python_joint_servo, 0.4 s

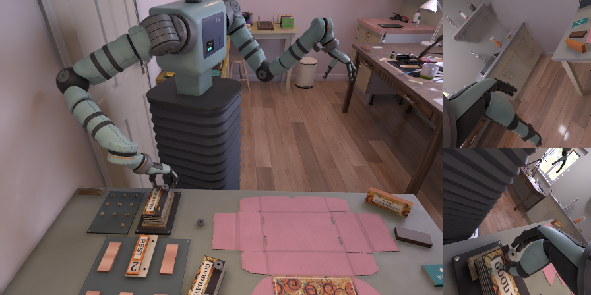R joints -59 42 20 113 112 -63 -68, 68 -434 903, 0 0 -100, 70 72 0, 32, tips 13 17 104, 20 61 105, 5 62 105. L joints 37 -1 6 104 41 -128 49, 524 184 1116, 0 0 -100, -100 0 0, 81, tips 13 10 103, 18 -89 104, 3 -90 105. Torso joints 402. Base. Camera 527 -976 1519, -34 75 -57, 92 40 -3
right.servo_j([-1.026, 0.731, 0.355, 1.972, 1.960, -1.097, -1.188])
right.gripper.move(0.032)
right.move_thumb(0.013, 0.017, 0.104)
right.move_index(0.020, 0.061, 0.105)
right.move_middle(0.005, 0.062, 0.105)
left.servo_j([0.645, -0.012, 0.103, 1.820, 0.722, -2.230, 0.854])
left.gripper.move(0.081)
left.move_thumb(0.013, 0.010, 0.103)
left.move_index(0.018, -0.089, 0.104)
left.move_middle(0.003, -0.090, 0.105)
torso.move(0.402)
base.move(0.000, 0.000, 0.000)

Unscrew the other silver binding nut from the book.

right.servo_j([-1.104, 0.509, 0.371, 2.102, 1.545, -0.779, -0.706])
right.gripper.move(0.026)
right.move_thumb(0.013, 0.020, 0.104)
right.move_index(0.019, 0.058, 0.105)
right.move_middle(0.005, 0.060, 0.105)
left.servo_j([0.645, -0.012, 0.100, 1.818, 0.720, -2.228, 0.854])
